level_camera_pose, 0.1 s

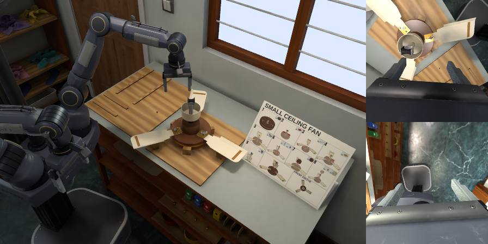R -346 801 603, 0 100 0, -39 0 -92, 110. L -32 873 1121, 0 100 -1, -100 0 -5, 94. Base. Camera 1201, -1 69 72, 100 1 0
R414700401500600500461500408110 L492718530500600499400500495094 B500500500

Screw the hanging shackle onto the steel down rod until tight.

L480718530499600499400499495110
